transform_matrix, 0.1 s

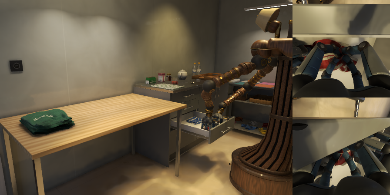R 489 129 505, 0 64 -77, 70 54 46, 9, tips 0 -15 174, 14 -2 173, 1 13 172, -13 -2 172. L 498 230 491, 0 0 -100, -71 71 0, 10, tips 0 17 170, 13 2 168, 0 -12 168, -13 2 168. Base. Camera -448 2118 1319, 68 -70 -22, -72 -70 0
right matrix: -0.710 0.705 -0.001 0.489 0.540 0.544 0.642 0.129 0.453 0.455 -0.766 0.505; gripper: 0.009; thumb: 0.000 -0.015 0.174; index: 0.014 -0.002 0.173; middle: 0.001 0.013 0.172; ring: -0.013 -0.002 0.172
left matrix: -0.705 -0.709 0.003 0.498 -0.709 0.705 -0.002 0.230 -0.001 -0.003 -1.000 0.491; gripper: 0.010; thumb: 0.000 0.017 0.170; index: 0.013 0.002 0.168; middle: 0.000 -0.012 0.168; ring: -0.013 0.002 0.168
base: 0.000 0.000 0.000

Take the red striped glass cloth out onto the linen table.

right matrix: -0.709 0.705 -0.001 0.489 0.539 0.544 0.643 0.129 0.454 0.456 -0.766 0.504; gripper: 0.000; thumb: 0.000 0.005 0.160; index: -0.016 0.000 0.150; middle: 0.000 -0.016 0.151; ring: 0.017 0.000 0.150
left matrix: -0.705 -0.709 0.003 0.501 -0.709 0.705 0.000 0.230 -0.002 -0.002 -1.000 0.490; gripper: 0.000; thumb: 0.000 0.002 0.162; index: -0.009 0.000 0.155; middle: 0.000 0.009 0.155; ring: 0.009 0.000 0.155
